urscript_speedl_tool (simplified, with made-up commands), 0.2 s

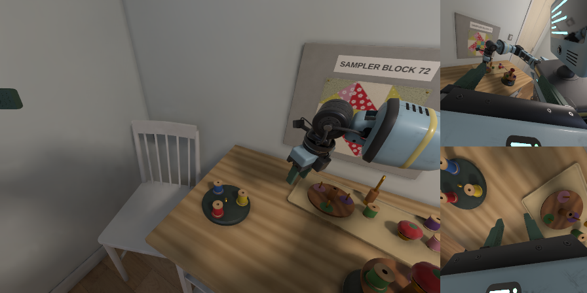R 227 381 412, -9 98 17, 87 0 49, 44. L -217 60 133, 98 7 16, 17 -12 -98, 110. Base. Camera 1338, 0 55 83, 100 0 0

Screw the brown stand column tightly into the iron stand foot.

right: speedl(in_tool([-0.086, 0.217, -0.044, 0.02, -0.16, 0.00]), a=5)
right: rq_move(154)
left: speedl(in_tool([0.000, 0.000, 0.000, 0.00, 0.00, 0.00]), a=5)
left: rq_move(0)
set_base([0.000, 0.000, 0.00])
